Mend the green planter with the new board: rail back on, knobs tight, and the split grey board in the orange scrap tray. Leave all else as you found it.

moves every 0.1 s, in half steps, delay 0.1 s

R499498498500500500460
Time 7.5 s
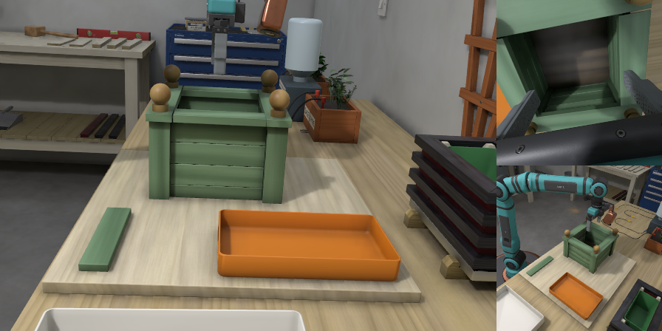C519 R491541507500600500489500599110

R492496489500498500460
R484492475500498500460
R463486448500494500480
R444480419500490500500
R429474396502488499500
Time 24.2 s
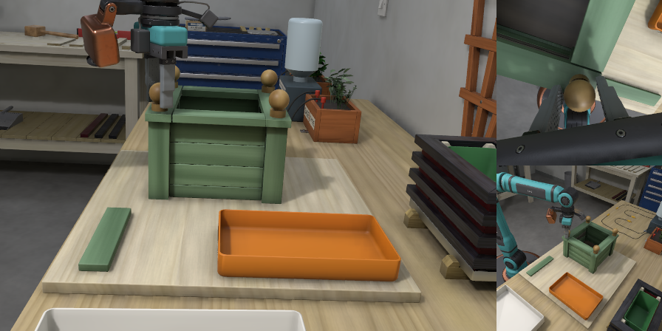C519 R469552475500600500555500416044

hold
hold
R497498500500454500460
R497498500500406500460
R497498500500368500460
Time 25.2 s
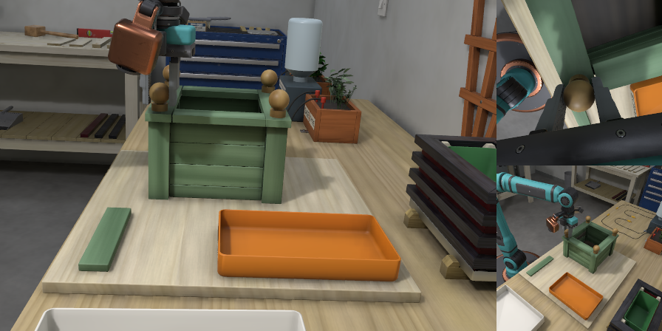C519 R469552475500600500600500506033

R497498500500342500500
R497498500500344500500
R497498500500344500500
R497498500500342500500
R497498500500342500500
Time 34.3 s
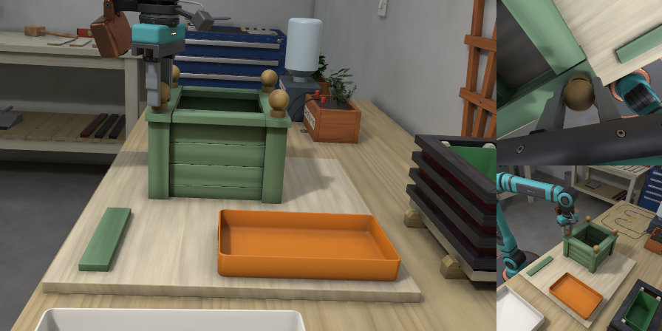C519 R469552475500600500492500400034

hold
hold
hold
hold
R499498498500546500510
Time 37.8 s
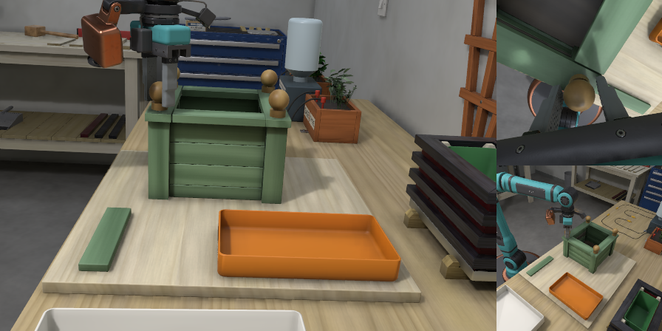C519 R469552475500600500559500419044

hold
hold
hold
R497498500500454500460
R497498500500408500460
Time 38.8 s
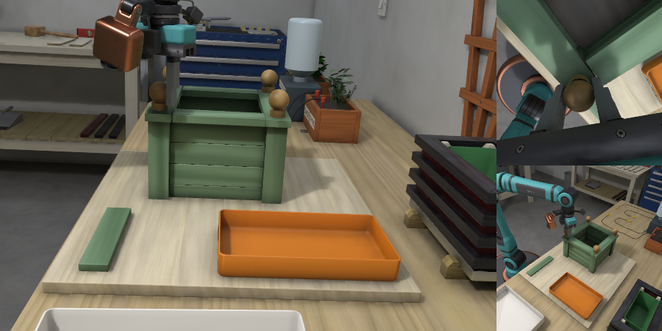C519 R469552475500600500597500474033

R499496498500344500500
R499496498500344500500
R499496498500344500500
R499496498500344500500
R497496500500344500500
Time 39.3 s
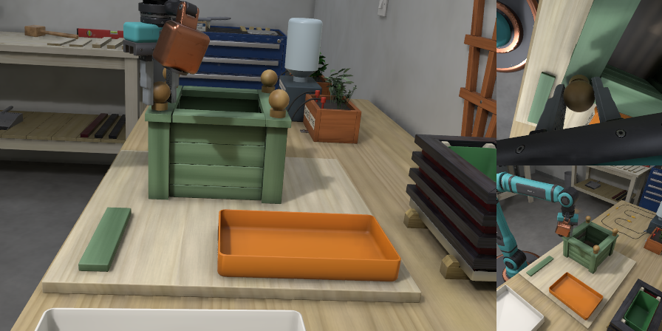C519 R469552475500600500572500570033

R497496500500344500500
R497496500500344500500
R497496500502344499500
R497496500502344499500
R497494500502344499500
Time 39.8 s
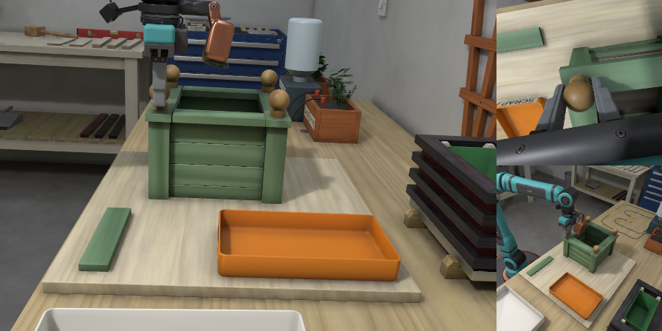C519 R469552475500600500467500594033

R497494500500344500500
R497494500500344500500
R497494500500344500500
R497494500500344500500
R497494500501346502500
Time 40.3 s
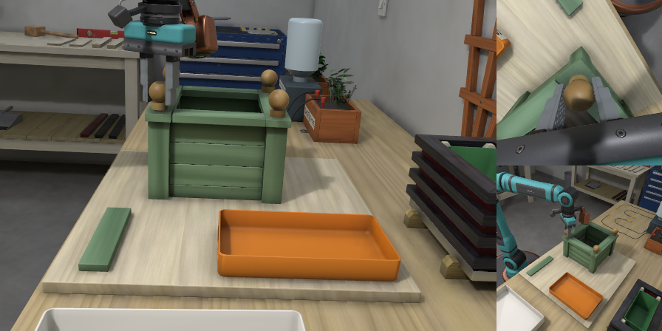C519 R469552475500600500402500520033

R497494500501346502500
R499494498501344502500
R499494498500344500500
R499494498500344500500
R497494500500344500500
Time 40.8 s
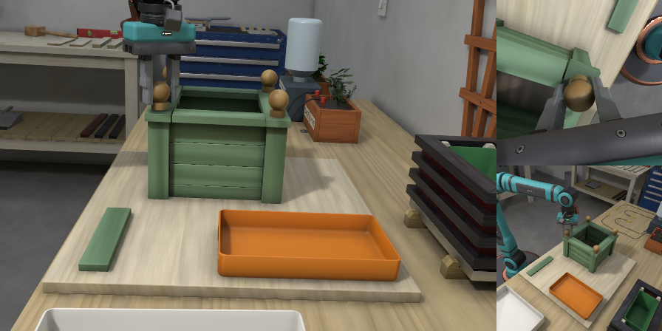C519 R469552475500600500425500433033

R498496501500352500500
R498498501500390500500
hold
R499498498500472500500
hold
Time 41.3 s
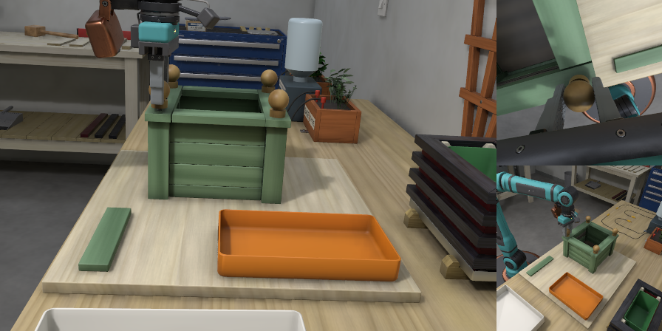C519 R469551475500600500501500400033

hold
hold
hold
R497484500500502500500
R498470497500506500500
R501462492500526500500
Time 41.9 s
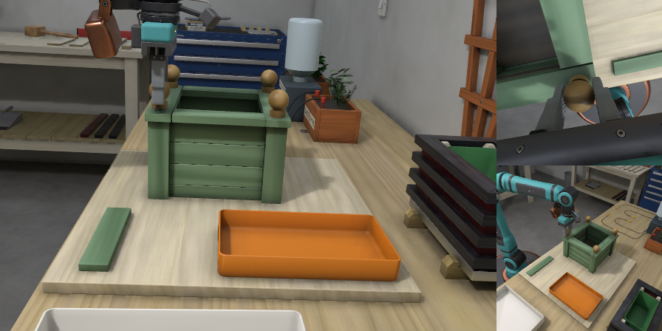C519 R469551475500600500505500400033

R502464483500550500500
R506474475500580500500
R507484470500600500500
R508492464500614500500
R510496463500618500500
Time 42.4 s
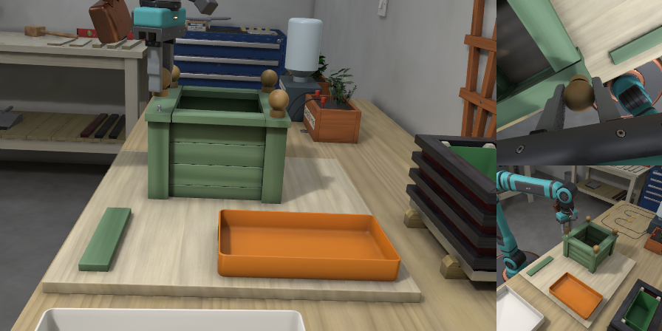C519 R470545472500600500471500404033

R508500461500622500500
R508500461500622500500
R508502461500622500500
R510500463500622500500
R510502463498622501500
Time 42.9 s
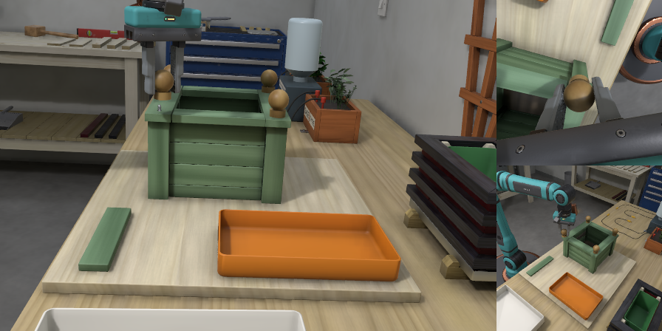C519 R472545464500600501411500454033

R510502463498622501500
R508502461497622500500
R508502461499624498500
R510502463499624498500
R510502463499624498500
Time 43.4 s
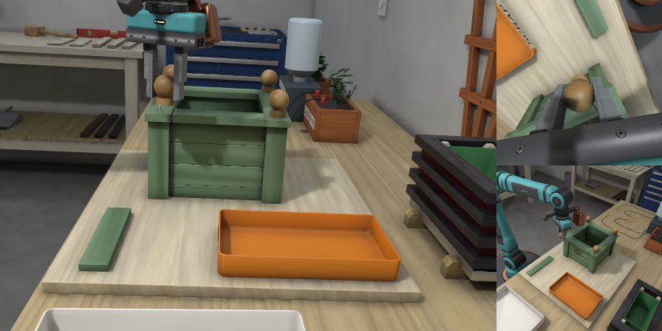C519 R474546457499600500406499533033

R510504463500622500500
R510506463500622500500
R508510461500622500500
R510512463499622498500
R510518463497624500500
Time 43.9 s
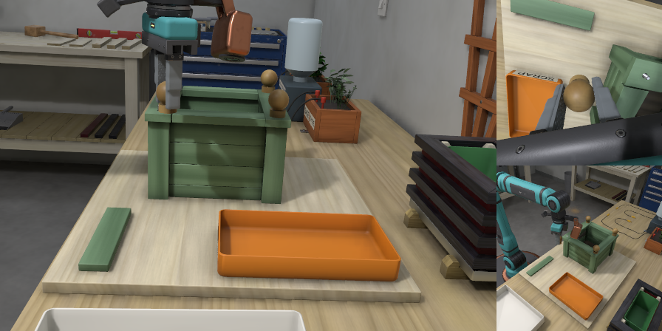C519 R476547450500600501460499592033

R510522463498622501500
R510532463500622500500
R508542464500620500500
R508558467499610498500
R506578471498594501500
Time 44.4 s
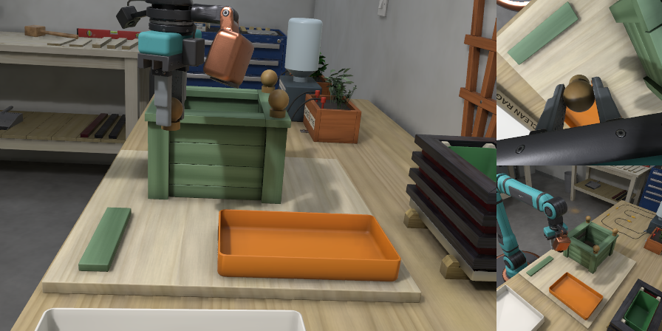C519 R478553443500600501539499592033

R504602479498566501500
R502626489500538500500
R499638496499518498500
R496638498499508498500
R497618500
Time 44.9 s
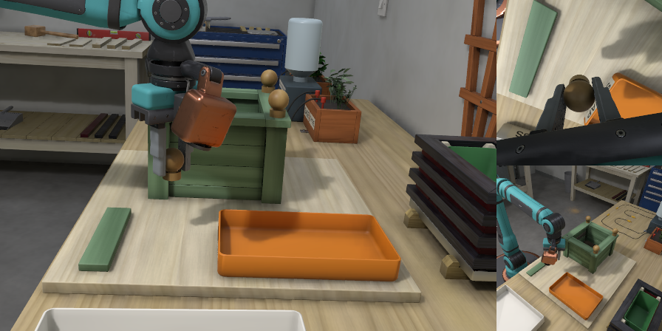C519 R479572439500600500574500567033

R497594500
R497568500
R497548500
R497528500
hold
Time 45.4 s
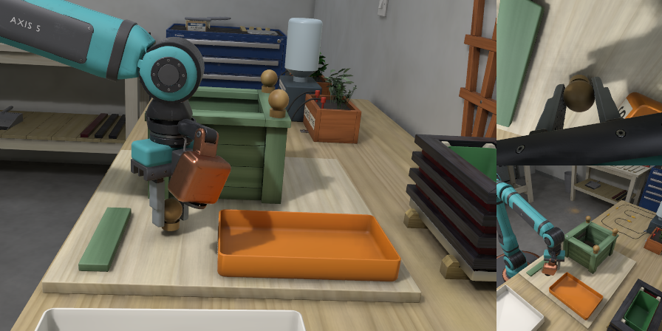C519 R479591439500600500575500566033

hold
hold
R498500501500500500523
hold
hold
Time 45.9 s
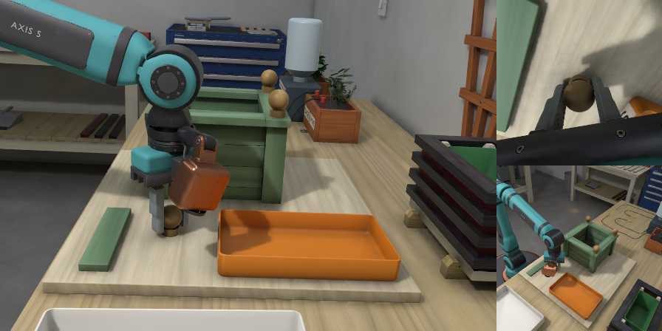C519 R479593439500600500575500566044

hold
R497494500
R497478500500504500500
R497454500500508500500
R499414498500514500500
R500380500500520500500
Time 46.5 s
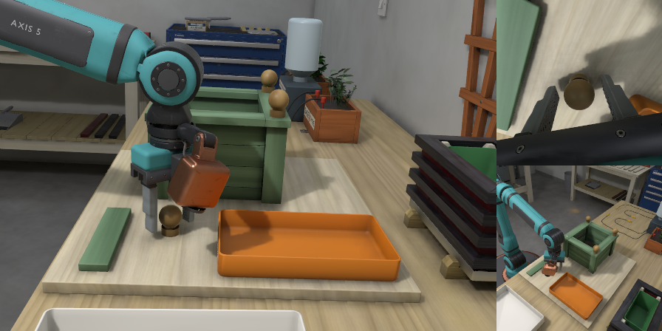C519 R479590439500600500577500564056

R500356500500524500500
R498344501500526500500
R497340500500526500500
R497340502500528500500
R495344516500532500500
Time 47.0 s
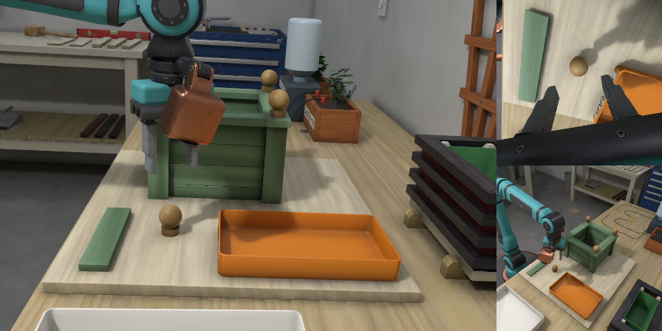C519 R479565439500600500585500552056

R492354536501536502500
R487378570501542502500
R481408602501548502500
R476440628500550500500
R474466645500552500500
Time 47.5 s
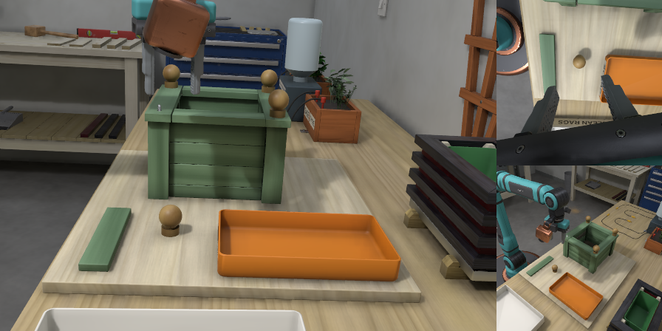C519 R478538450500600500596500527056

R472482653500552500500
R473490658501552502500
R472494659503552500500
R473494660503552500500
R470496660503552500500
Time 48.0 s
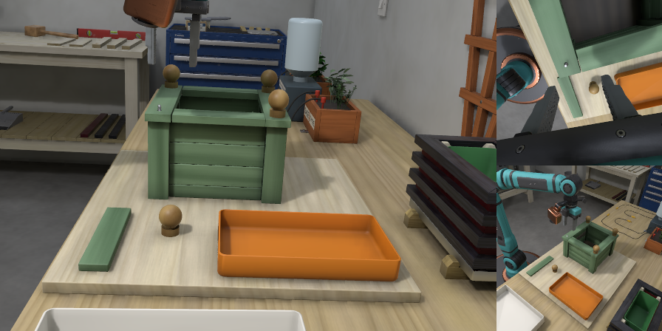C519 R474535475500600499600500496056

R472496659501552502500
R472496659501552502500
R472496659501550502500
R472496653502548499500
R476496641502544499500
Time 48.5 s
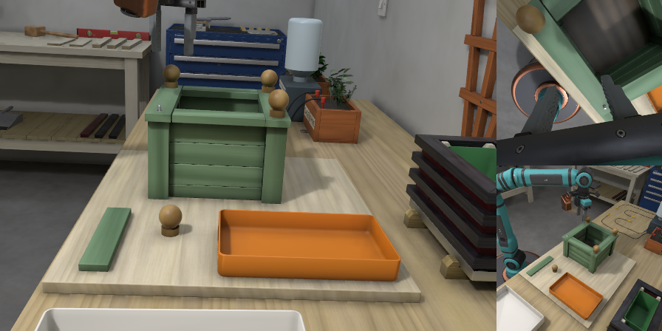C519 R470534506500600499593500462056

R480496613503536500500
R486498581503526500500
R490498547503516500500
hold
R496498508
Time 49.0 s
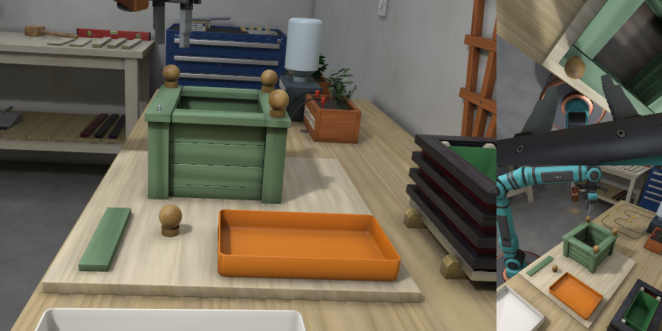C519 R466534527500600500581500442056

hold
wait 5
R499496496
hold
hold
hold
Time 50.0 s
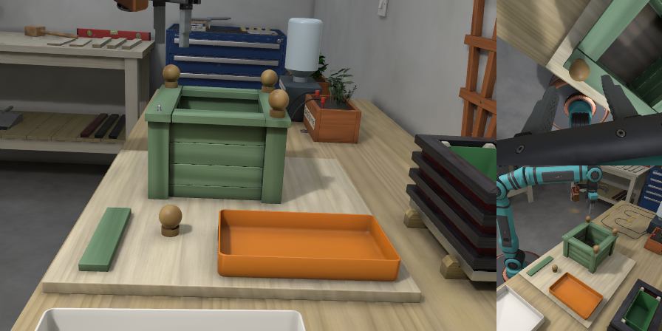C519 R466534528500600500581500441056

R498498497
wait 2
R499510498500500500491
R499526498
R499554498
R499574498
R498582497
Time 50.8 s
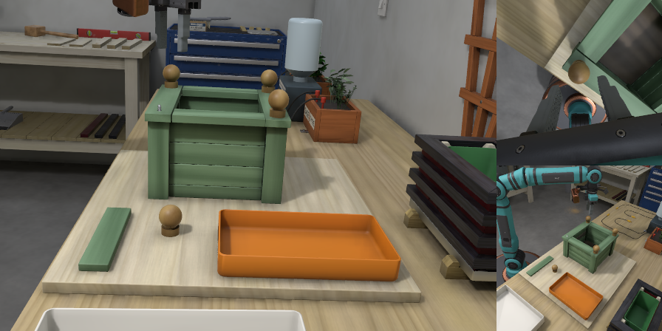C519 R466537528500600500581500441047

R496576498
R496560498
R499544498
R499526498
hold
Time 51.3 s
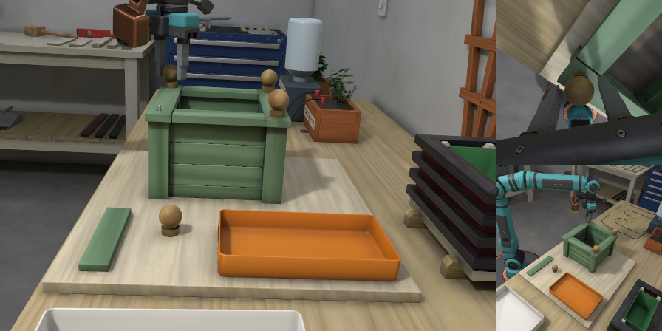C519 R466551528500600500581500441047

hold
hold
hold
R499496498500454500460
R499496498500408500460
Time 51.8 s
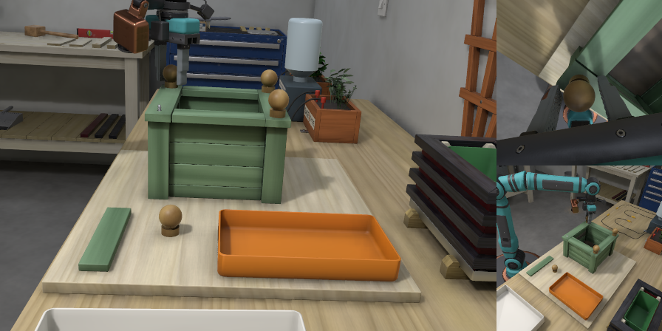C519 R466553528500600500581500441047

R498496497500368500460
R498498497500352500490
R498498497500346500490
R498498497500344500490
R499498498500342500500
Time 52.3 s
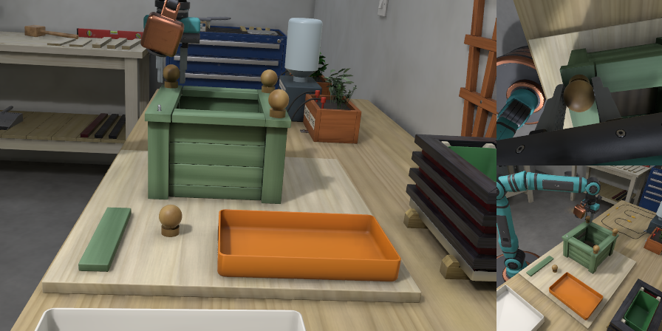C519 R466553528500600500594500533033

R499498498500342500500
R499498498500342500500
R499498498500342500500
R499498498500342500500
R499498498500342500500
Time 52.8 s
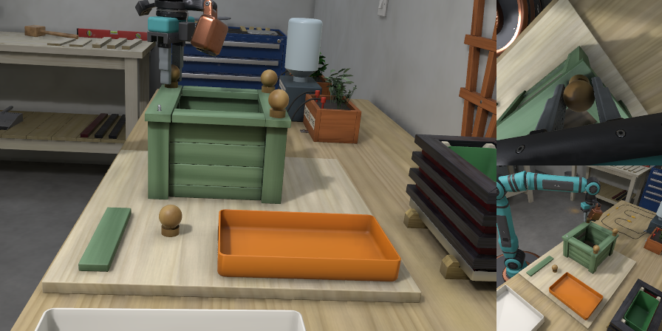C519 R466553528500600500529500596033

R499498498500344500500
R499498498500344500500
R499498498500342500500
R499498498500342500500
R499498498500342500500
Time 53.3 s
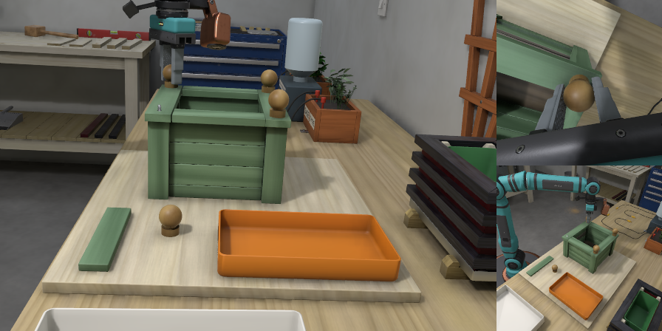C519 R466553528500600500432500573033

R499498498500342500500
R499498498500342500500
R499498498500342500500
R499498498500344500500
R499498498500344500500
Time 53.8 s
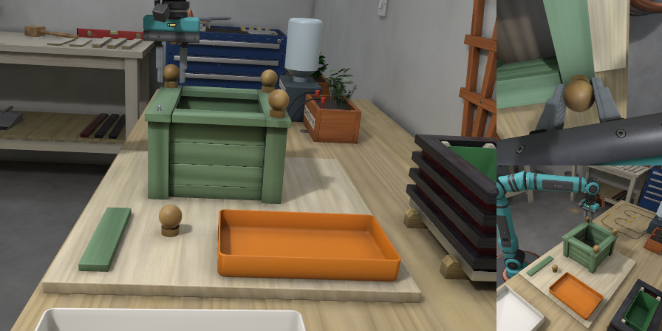C519 R466553528500600500405500468033

R499498498500342500500
R499498498500342500500
R499498498500342500500
R499498498500342500500
R499498498500342500500
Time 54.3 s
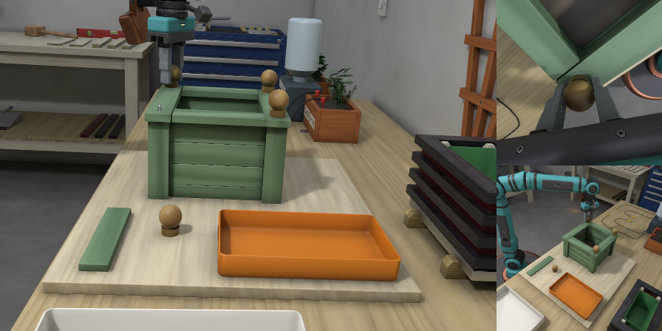C519 R466553528500600500480500402033

R498498497500350500500
R498498497500390500500
R498498497500434500500
hold
hold
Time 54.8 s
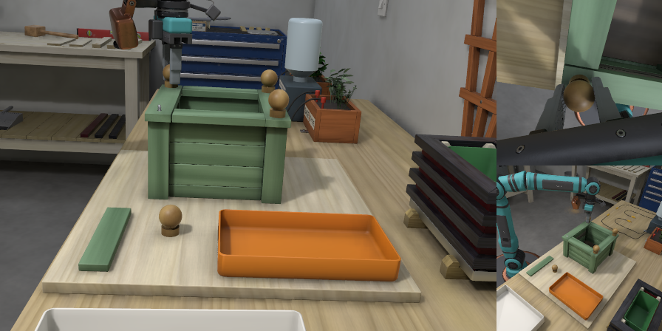C519 R466553528500600500546500411033

hold
hold
R498498497500546500511
R498498497500594500500
R499498498500634500500
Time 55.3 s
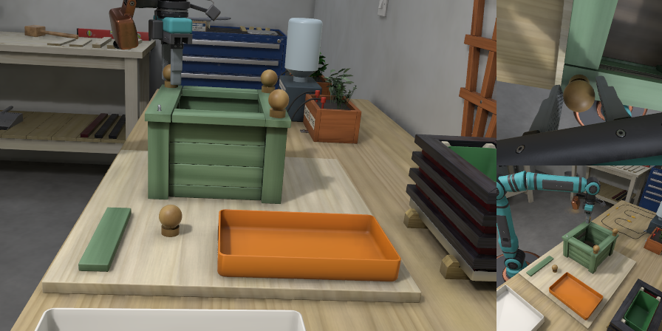C519 R466553528500600500540500408044

R499496498500650500500
R499496498500654500500
R499496498500656500500
R498498497500656500500
R498498497500658500500
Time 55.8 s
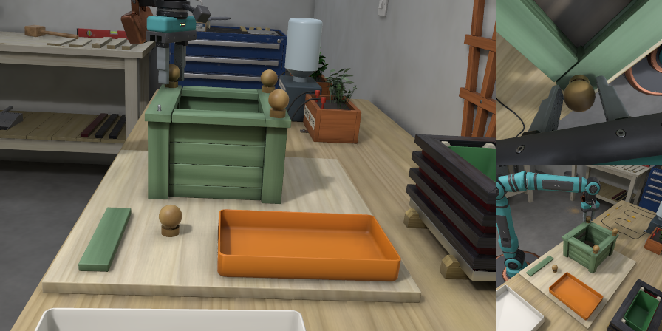C519 R466552528500600500446500416044

R498498497500658500500
R498498497500658500500
R499498498500656500500
R499496498502656499500
R497496500502658499500
